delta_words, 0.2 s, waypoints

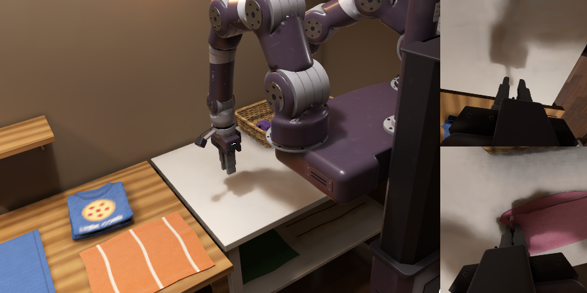R 177 789 1174, 11 99 8, 83 -14 53, 8. L -48 705 1037, 0 100 1, 50 1 -86, 21. Base. Camera 806, -5 52 85, 99 10 0

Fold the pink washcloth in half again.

R right 7 up 8 away 3 tipaway 0 close 1 L away 1 tipaway 0 B500500500
